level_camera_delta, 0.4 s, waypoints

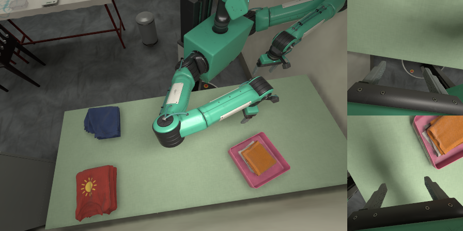R 288 720 325, 0 100 -1, 9 -1 -100, 88. L 473 756 602, 0 100 0, -99 0 -13, 88. Base. Camera 947, -6 91 40, 100 6 0

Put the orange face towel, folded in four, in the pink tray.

R491496513501504501500 L500498500500500500500 B500500500
